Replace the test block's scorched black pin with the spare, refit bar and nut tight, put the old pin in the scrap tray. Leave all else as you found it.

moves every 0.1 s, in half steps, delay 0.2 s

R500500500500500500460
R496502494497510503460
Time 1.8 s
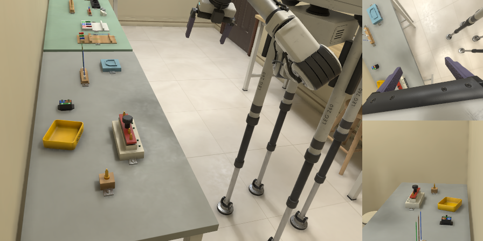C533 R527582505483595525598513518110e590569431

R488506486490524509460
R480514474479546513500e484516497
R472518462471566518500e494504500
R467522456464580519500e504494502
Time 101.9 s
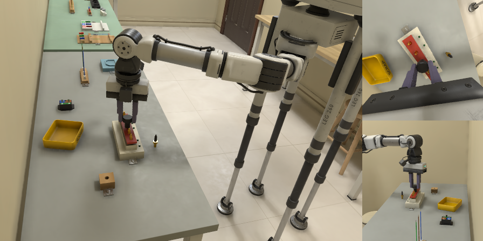C533 R473630444500600500595500469028e564579438

R502500501502618501500e497512497
R502500501503618499500
R502500501503616499500e498510499
R500500500503616499500
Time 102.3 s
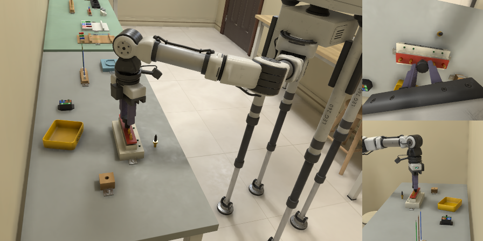C533 R473630444500600499537499407028e563582437

R501500498503618499500e503506499
R501500498503618499500
R501498498503616499500e503506499
R501498498503616499500
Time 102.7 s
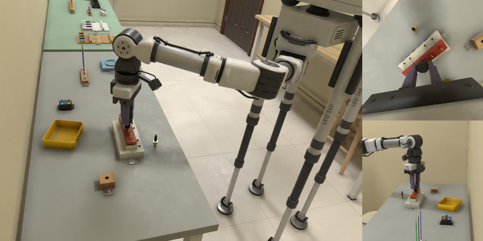C533 R473630444500600499452499412028e563584437

R501498498503616499500e503508499
R501498498503616499500
R501498498503616499500e500502500
R501498498503616499500
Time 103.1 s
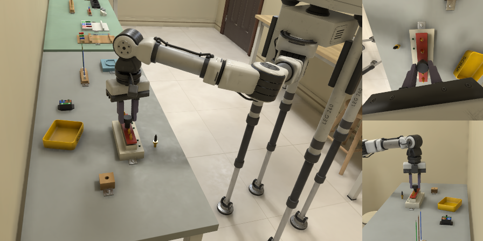C533 R473630444500600499402500480028e563586437

R501498498501618498500
R501498498500618500500e496504500
R501498498500616500500
R501498498500616500500e500498500
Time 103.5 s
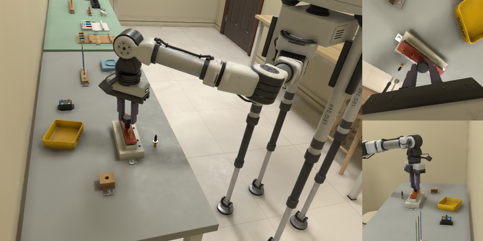C533 R473630444500600500416500554028e563587437

R501498498500608500511
R501498498500568500500
R500498500500526500500
hold
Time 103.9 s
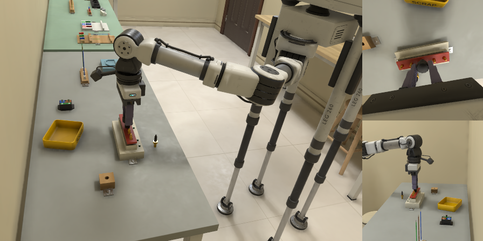C533 R473630444500600500483500599028e563588437

R500500500501492498500
R498502499501450498500e497496503
R500502500500406500500
R500500500499388502500e503492499
